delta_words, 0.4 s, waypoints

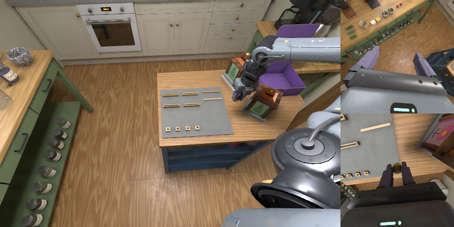R 344 636 477, 0 100 0, 100 0 7, 26. L -453 315 -232, -50 77 41, 65 2 76, 94. Base. Head -54 59. Camera 803, 0 86 52, 100 0 0

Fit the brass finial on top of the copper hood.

R right 116 up 46 away 21 tipaway 0 close 9 L right 0
